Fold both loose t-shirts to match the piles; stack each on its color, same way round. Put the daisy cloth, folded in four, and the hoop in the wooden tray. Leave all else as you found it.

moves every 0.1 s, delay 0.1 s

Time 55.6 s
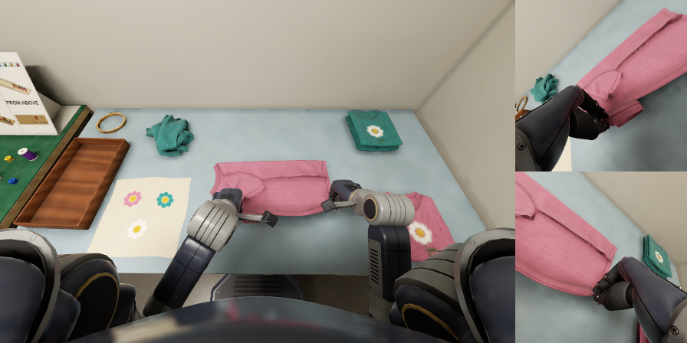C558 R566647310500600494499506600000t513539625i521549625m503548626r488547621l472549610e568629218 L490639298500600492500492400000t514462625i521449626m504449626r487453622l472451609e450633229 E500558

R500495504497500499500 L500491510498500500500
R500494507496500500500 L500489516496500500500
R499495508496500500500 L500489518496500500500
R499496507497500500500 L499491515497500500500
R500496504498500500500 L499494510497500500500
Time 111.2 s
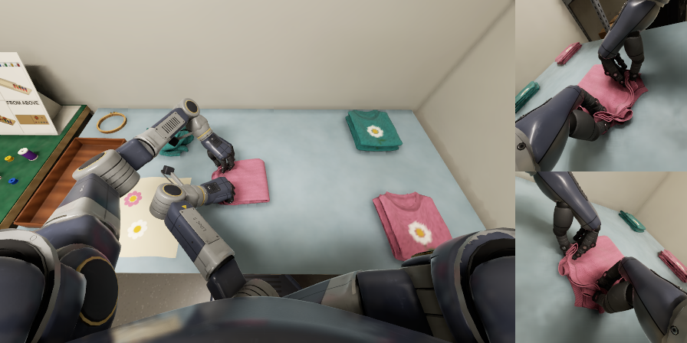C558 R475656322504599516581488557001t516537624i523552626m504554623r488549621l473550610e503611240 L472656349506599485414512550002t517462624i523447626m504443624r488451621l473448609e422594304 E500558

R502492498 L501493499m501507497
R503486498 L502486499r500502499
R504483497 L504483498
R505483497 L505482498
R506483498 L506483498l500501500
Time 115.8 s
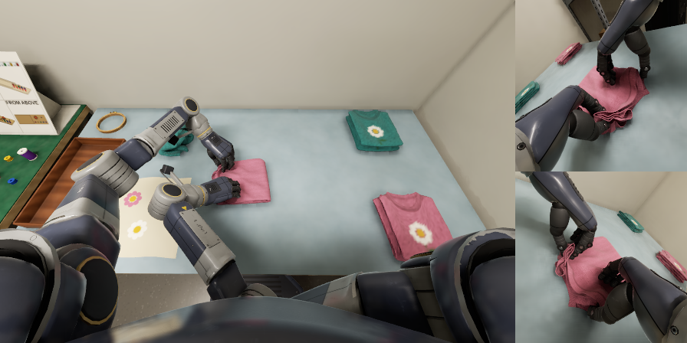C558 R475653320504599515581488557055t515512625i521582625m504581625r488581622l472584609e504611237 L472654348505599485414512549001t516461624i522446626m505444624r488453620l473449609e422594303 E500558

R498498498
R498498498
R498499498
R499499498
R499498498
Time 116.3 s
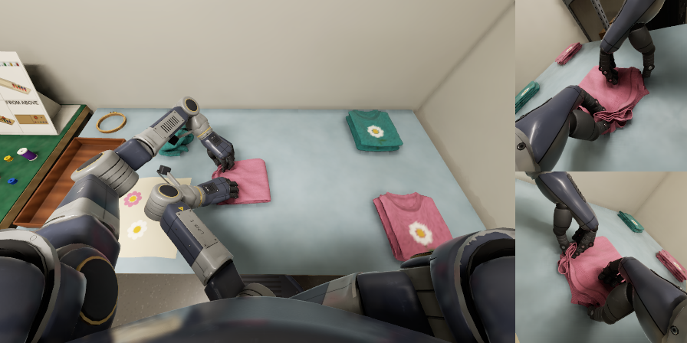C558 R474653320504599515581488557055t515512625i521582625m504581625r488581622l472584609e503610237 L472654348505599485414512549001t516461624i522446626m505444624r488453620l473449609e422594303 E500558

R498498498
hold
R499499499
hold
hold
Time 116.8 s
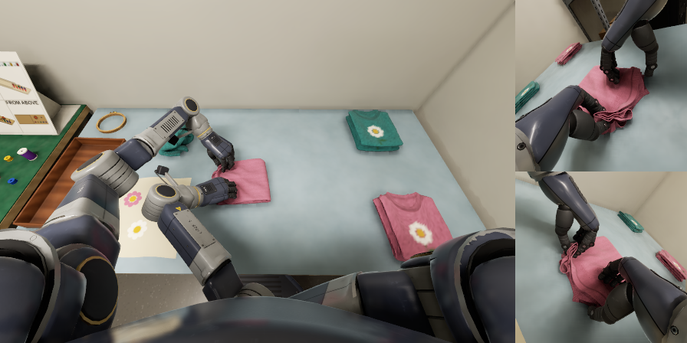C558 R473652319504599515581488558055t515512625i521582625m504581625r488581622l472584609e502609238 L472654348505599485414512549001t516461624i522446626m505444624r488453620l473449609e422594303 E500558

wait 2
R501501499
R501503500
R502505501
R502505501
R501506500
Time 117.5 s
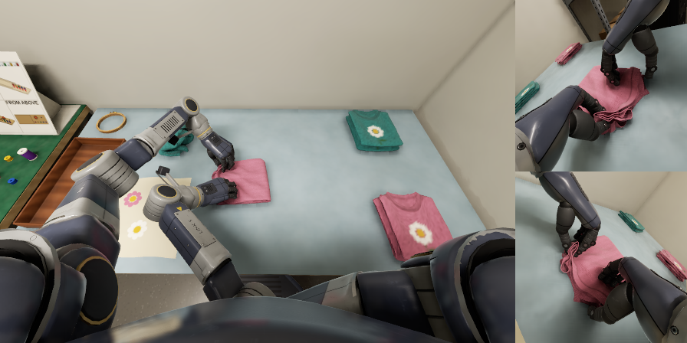C558 R473654320504599515581488557055t515512625i521582625m504581625r488581622l472584609e503609238 L472654348505599485414512549001t516461624i522446626m505444624r488453620l473449609e422594303 E500558

R501506500
R501505499
R501504499
hold
Rm500500501 L501500499
Rr500501499
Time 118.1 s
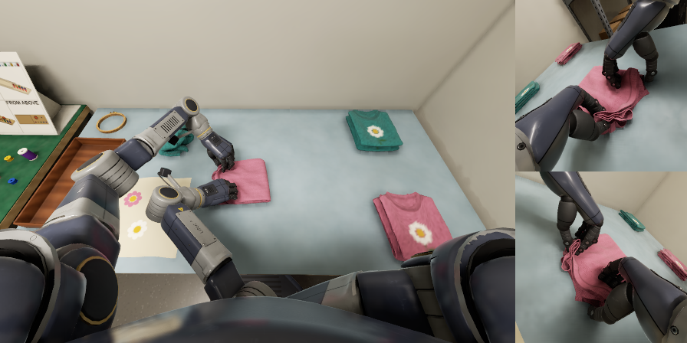C558 R473656320504599515581488557054t515512624i521582625m504581625r488581622l472584609e503610239 L472654348505599485414512549001t516461624i522446626m505444624r488453620l473449609e422594303 E500558

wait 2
R502503500t500504500i500496500m500496501r500496500l500495500
R503503500t500505500i500495500m500495500l500494500
R503503501i500495500m500495500r500495501l500494500
R503503501500500500500t500504500i500495500m500495500r500495500l500494500
R503503500501500499500t500504500i500495500r500495500l500494500
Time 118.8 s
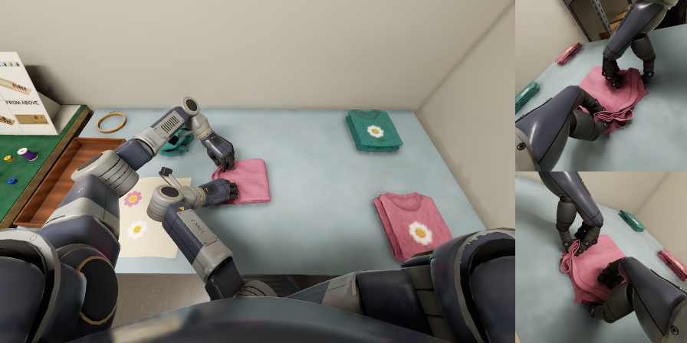C558 R474656321504599516581487557046t515516624i521577625m504577625r488577622l472577609e503610239 L472654348505599485414512549001t516461624i522446626m505444624r488453620l473449609e422594303 E500558

R503503500t500504500i500495500m500496500r500495500l500494500
R503503500501500499500t500504500i500495500m500496501r500495500l500494500
R503503501501500498500t500505500i500495500m500496501r500495500l500495500
R503504500501500498500t500505500i500495500m500496501r500495500l500495500
R503504500501500498500t500505500i500494500m500495500r500495500l501495500
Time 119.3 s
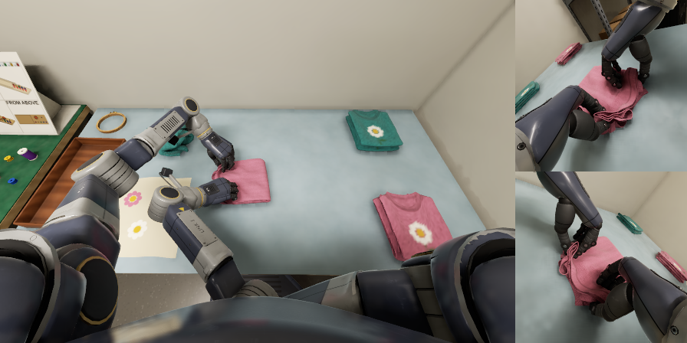C558 R475656322507598518581484557035t515521625i521569626m504572625r488570621l472567609e503610239 L472654348505599485414512549001t516461624i522446626m505444624r488453620l473449609e422594303 E500558

R504504501502499497500t500506500i500494500m500495500r500495500l501495500
R504504501502500497500t500506500i500494500m500495500r500495500l500495500
R504504500502500497500t500506500i500494500m500495500r500495500l500495500
R503504500503500496500t500506500i500494500m500495500r500495500l500495500
R503504500504500495500t499506500i500493500m500495500r500495500l500495500e499499501
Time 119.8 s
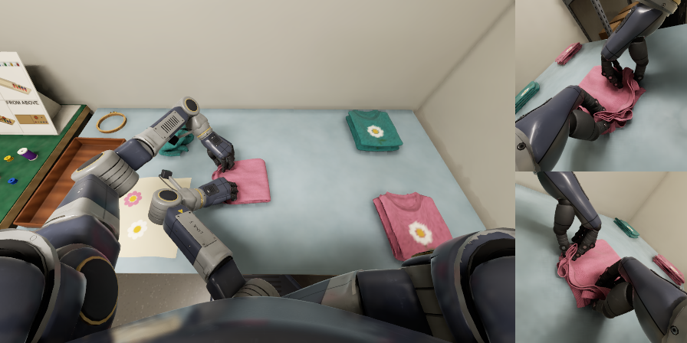C558 R476656323512597522579477556020t516528625i521560626m504565625r488562622l472559609e504611240 L472654348505599485414512549001t516461624i522446626m505444624r488453620l473449609e422594303 E500558

R503504500504500494500t499506499i500493499m500495500r500495500l500495500e497498502
R503504500505500492500t499506500i500492499m500495500r500495500l500495500e498498504
R504505500506500491500t499506500i500492499m500495500r500494500l500495500e498498506
R504505500505500492500t499505500i500492499m500495500r500494500l500495500e497497505
R504505500504500493500t499501500i500495499m500494500r500494499e497498505
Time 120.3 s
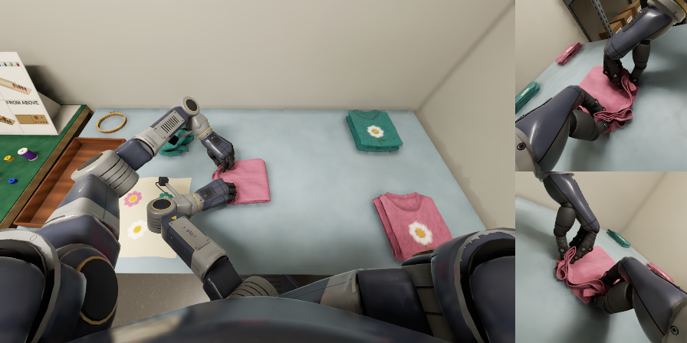C558 R477656323525592531575462554007t516534625i521554627m504558626r487555622l472551609e503610241 L472654348505599485414512549001t516461624i522446626m505444624r488453620l473449609e422594303 E500558

R504505500503500496500t499500499i500496499m500494500r500493499
Rm500494499
Rm500493499
Rm501493499
Rt499508498i499494498m501497498
Rt500521493i498487495m501494496
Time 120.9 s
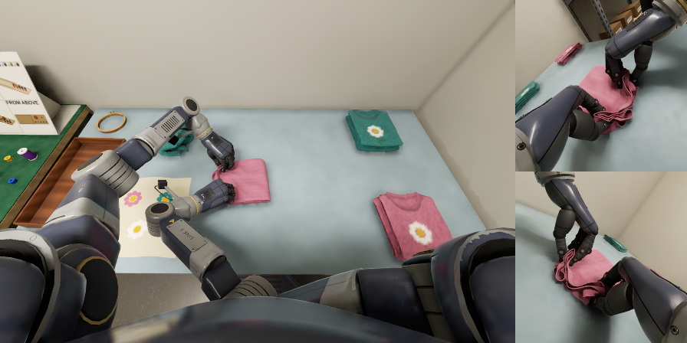C558 R477655324529589535573456552005t517532625i521552626m504552627r487548622l472549609e502609241 L472654348505599485414512549001t516461624i522446626m505444624r488453620l473449609e422594303 E500558

Rt502532487i498481492m501491495
Rt503535484i498479490m501489494
R502505499
hold
Rr501495498
R502504499
R502501499 L501497499
R502498499 L502494499
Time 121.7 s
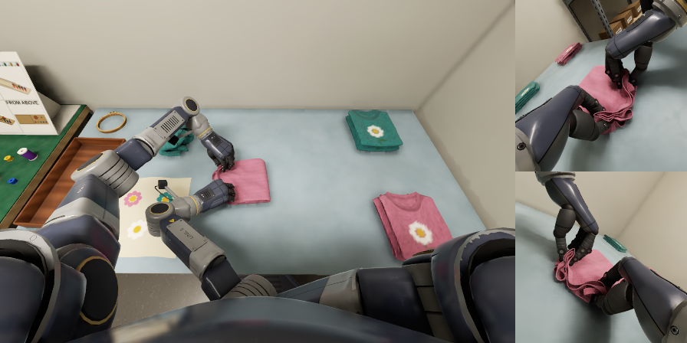C558 R477655324529589534573456552003t517534624i522552626m505552625r487548622l472549609e502609242 L472654348505599485414512549001t516461624i522446626m505444624r488453620l473449609e422594303 E500558

R503492499 L503490499
R504486498m500490495 L504486499500500499500
R504483497499500501500t501527489i498482492m500492496r501498499 L504485499499500498500e498493503
R505483498498500502500t500519494i498487495m500494498r501499499 L505485499499500498500
R506483498498500503500t500517495 L506486500498500498500
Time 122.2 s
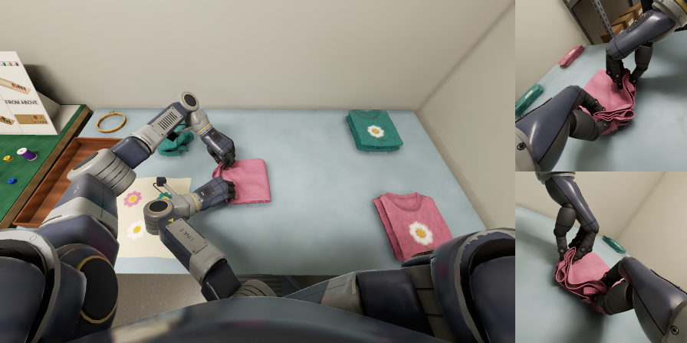C558 R479650323529590533573457553003t517534624i520552626m504552625r488546621l472549609e502609239 L474649348507599484414514549001t516461624i522446626m505444624r488453620l473449609e421593303 E500558

R507483498498501503500 L506486500498500497500
R508484498498501503500t500519494r499500500 L507486501499500497500
R509485498498500503500 L508487501499500497500
R508488497498500502500r500499500 L507490500
R507491498499500502500 L505493499499500499500
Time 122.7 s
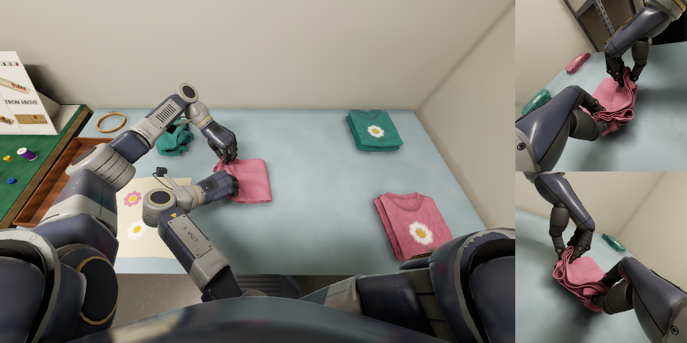C558 R482642322523593529576464554003t516533625i521551626m504551626r487547621l472549609e503609234 L477641349512598482415519549001t517461624i522446626m505444624r488453620l473449609e422591305 E500558

L503496499
R502498499500500500500
hold
hold
hold
R504496499 L504495499
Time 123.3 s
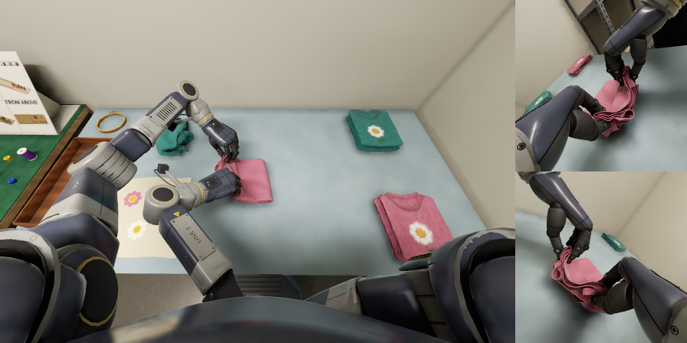C558 R483639322522593528577466554003t516533625i521551626m504551626r487547622l472549609e503609233 L478640349513597481415521549001t517461624i522446626m505444624r488453620l473449609e422590305 E500558

R507491500500499501500 L508490500500499500500
R512486501499499501500 L513484501
R516483502499499501500 L517481501500499500500
R518483503499498502500 L520481501500498500500
R519484502499498502500 L521483501500498500500e506491506
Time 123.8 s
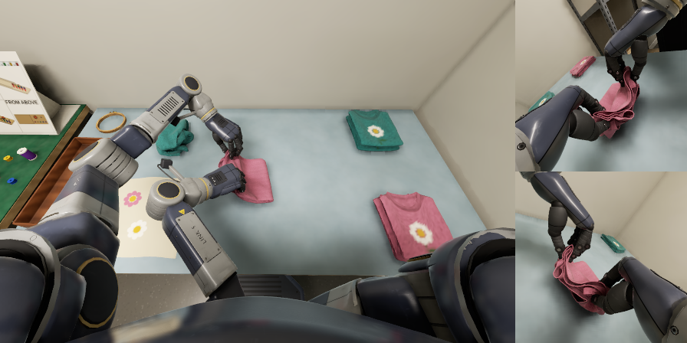C558 R488634323520594527576467556003t516533625i521551626m504551626r487547622l472549609e504609231 L483634350513597481415521548001t516461624i522446626m505444624r488453620l473449609e424588307 E500558

R520486501499497502500 L521484501501497500500
R521488501498495503500 L522486501501495501500
R523489501497495504500 L524487500501494502500
R523490501497495504500 L524489499501494502500
R520493501497495503500 L520492499501495501500
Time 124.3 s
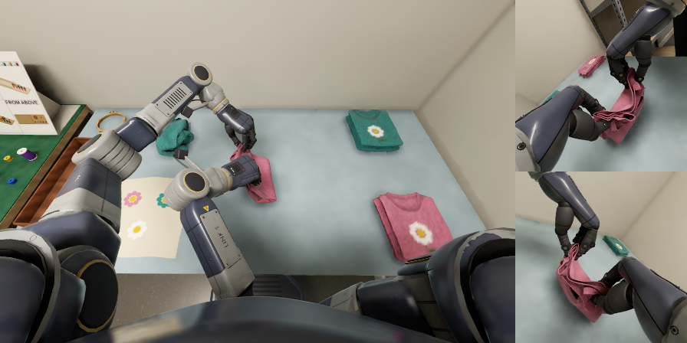C558 R498627324513596525574474562003t517533625i521551626m504551626r488546622l472549609e506611228 L494626351513598482411519541001t516461624i522446626m505444624r488453620l473449609e427585309 E500558

R514496500498496502500 L514495500501496501500
R508498500 L508497500
R503499499 L503498499
hold
hold
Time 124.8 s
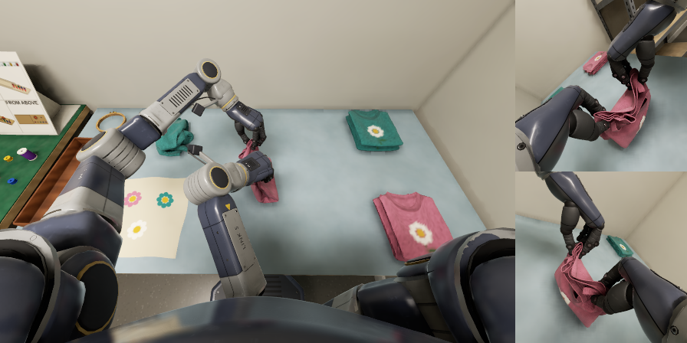C558 R504625325508597522571479567003t517533625i521551626m504551626r488546622l472549609e507612227 L501623351512598484408517536001t516461624i522446626m505444624r488453620l473449609e428585310 E500558

hold
hold
R501497499500500501500e501499503 L501497498e500494501
R501490499e501492503 L501491499e500488501
R501483499e499483502 L500483499500500500500e501482501
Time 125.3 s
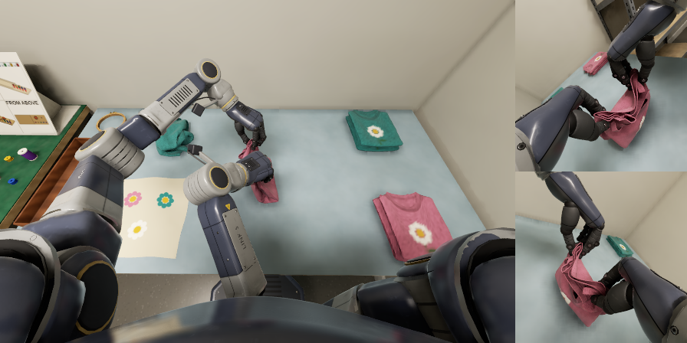C558 R504625325508597522571479567003t517533625i521551626m504551626r488546622l472549609e507613227 L501623351512598484408517536001t516461624i522446626m505444624r488453620l473449609e428585310 E500558

R501476499e497478502 L501476499e501479501
R501475499e497477502 L501474498e501478501
R501476499e498478502 L501476498e501479501
R501478499e499479502 L500478499e501479501
R501480499e499480501 L501480499e502480501
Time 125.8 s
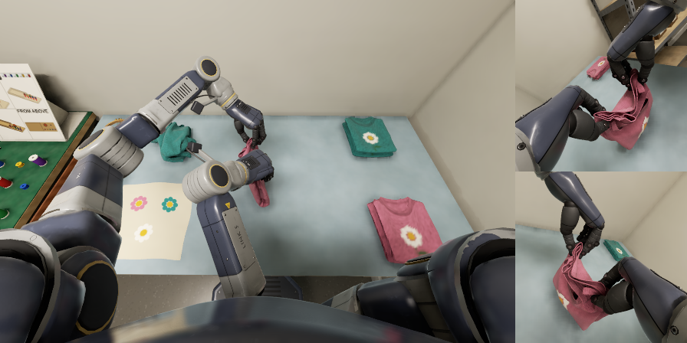C558 R504623325508597522571479567003t517533625i521551626m504551626r488546621l472549609e507613227 L501622351512598484408517536001t516461624i522446626m505444624r488453620l473449609e428585311 E500558

R501480499e499480501 L501481499e502480501
R501480499e499480501 L501481499e502480500
R501480499e500480501 L501480499e501480500
R501485499e502482501 L501484499e502481500
R501492498e503488501 L501491498e502488500
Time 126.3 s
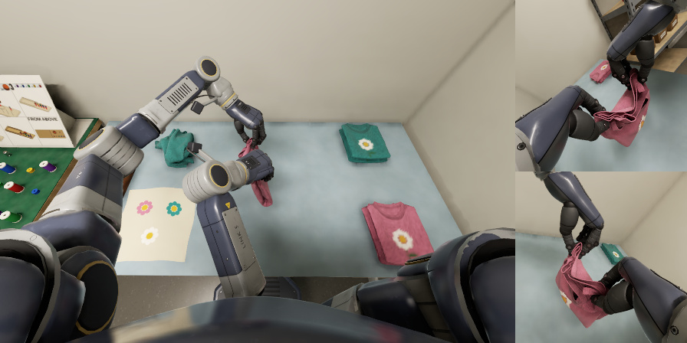C558 R504624325508597522571479567003t517533625i521551626m504551626r488546621l472549609e507613227 L501622351512598484409517536001t516461624i522446626m505444624r488453620l473449609e428585310 E500558

hold
hold
hold
hold
hold
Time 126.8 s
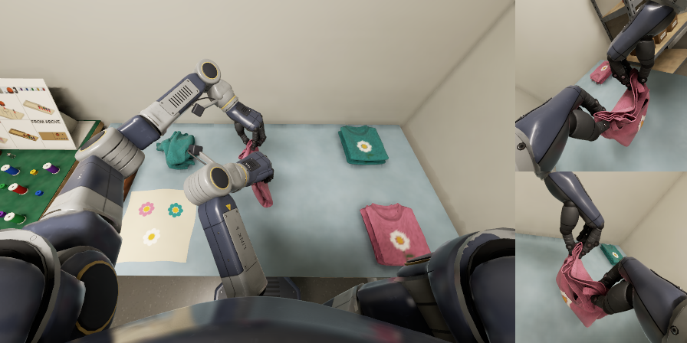C558 R504625325508597522571479567003t517533625i521551626m504551626r488546621l472549609e508612227 L501624351512598484409517536001t516461624i522446626m505444624r488453620l473449609e428585310 E500558

R501499499 L501499499
hold
hold
hold
hold
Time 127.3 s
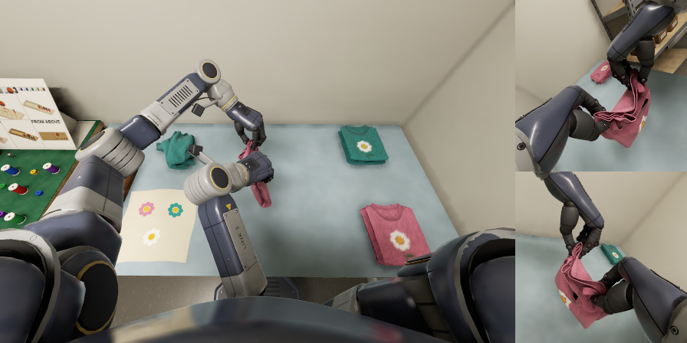C558 R504625325508597522571479567003t517533625i521551626m504551626r488546622l472549609e508612227 L501624351512598484409517536001t516461624i522446626m505444624r488453620l473449609e428585310 E500558

hold
hold
hold
hold
hold
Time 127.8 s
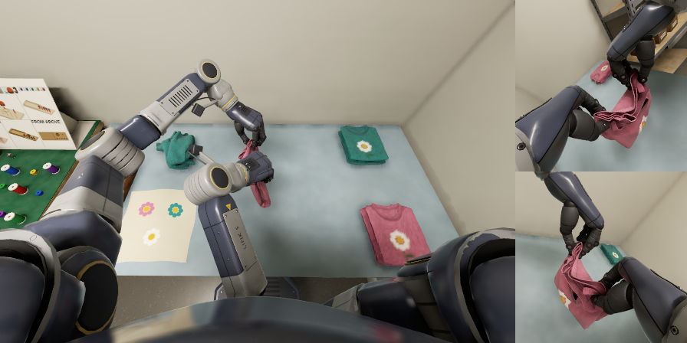C558 R504625325508597522571479567003t517533625i521551626m504551626r488546622l472549609e508612227 L501624351512598484408517536001t516461624i522446626m505444624r488453620l473449609e428585310 E500558

hold
hold
hold
hold
R504499499499499500500 L502499498500499500500
R508499499499497500500 L503499498500497500500
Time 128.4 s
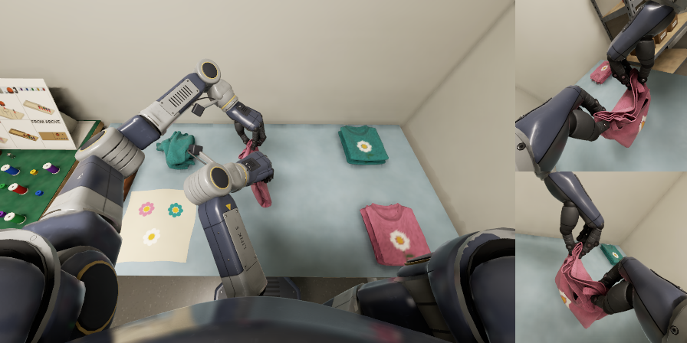C558 R504625325508597522571479567003t517533625i521551626m504551626r488546621l472549609e508612227 L501624351512598484408517536001t516461624i522446626m505444624r488453620l473449609e428585310 E500558

R512500499499495501500 L505499498500495501500
R515500498499494501500 L506499497500494501500
R517499499499493501500 L507499495501492501500
R520499499498492502500 L507499494501491501500
R522500499498490502500 L508500494500490501500
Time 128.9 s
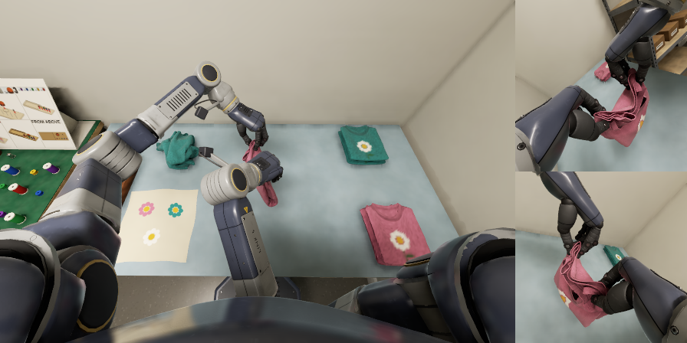C558 R510626325504598520565482574003t517533625i521551626m504551626r488546621l472549609e511615226 L503624350513598485405516527001t516461624i522446626m505444624r488453620l473449609e425586309 E500558

R523500499498489502500 L510500493500489501500
R524500500498489501500 L510499492501489501500e491502495
R524500499499489501500 L510499491501489501500e490502494
R524501499500488500500 L510500490500488501500e491503494
R524501498500488500500 L510501488500488500500
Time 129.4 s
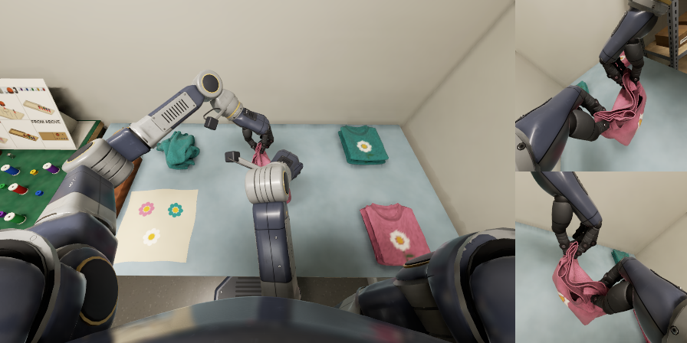C558 R522626325498599517549486586003t517533625i521551626m504551626r488546621l472549609e516619226 L507624347513598489401514508001t516461624i522446626m505444624r488453620l473449609e421588305 E500558

R523501498500489500500e518513507 L510501487500488500500
R522501498500489500500e519512508 L510501487500488500500
R521501499500488500500 L509501486500489500500
R519501499500488500500 L509501486500489500500
R517501499500489500500 L508501486500488500500
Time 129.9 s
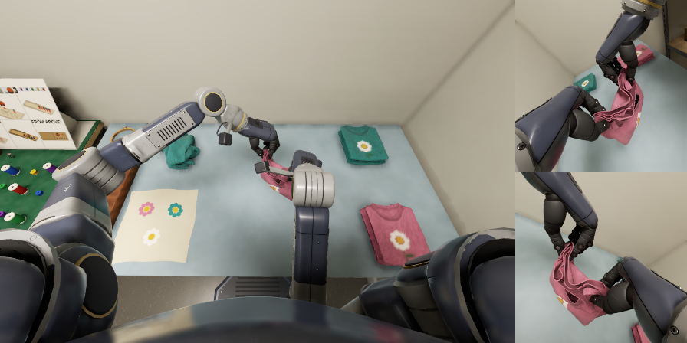C558 R533627325494599516528487595003t518533625i521551626m504551626r488546621l472549609e526626229 L512625341515599491402514485001t515461624i522446626m505444624r488453620l473449609e416591302 E500558

R515501499500489500500 L507501486501488500500
R513500499500488500500 L507501486501489500500
R512500499500488500500 L507501485500489500500e496499498
R512501499500489500500 L507501485500488500500
R511501499501489501500 L507501486500488500500
